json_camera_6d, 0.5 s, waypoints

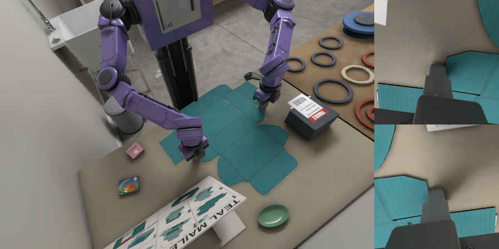R 36 127 685, 14 55 82, -81 55 -23, 0. L 321 -73 763, 16 53 83, -80 56 -21, 0. Base. Camera 653, -15 -54 -83
{"right": {"position": [0.036, 0.127, 0.685], "rotation": [0.575, 0.629, -0.524, -0.805, 0.548, -0.227], "gripper": 0.000}, "left": {"position": [0.321, -0.073, 0.763], "rotation": [0.581, 0.630, -0.515, -0.799, 0.564, -0.211], "gripper": 0.000}, "base": [0.000, 0.000, 0.000]}

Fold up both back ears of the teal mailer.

{"right": {"position": [0.033, 0.115, 0.689], "rotation": [0.517, 0.670, -0.532, -0.843, 0.508, -0.180], "gripper": 0.000}, "left": {"position": [0.329, -0.066, 0.752], "rotation": [0.522, 0.665, -0.535, -0.839, 0.513, -0.181], "gripper": 0.000}, "base": [0.000, 0.000, 0.000]}
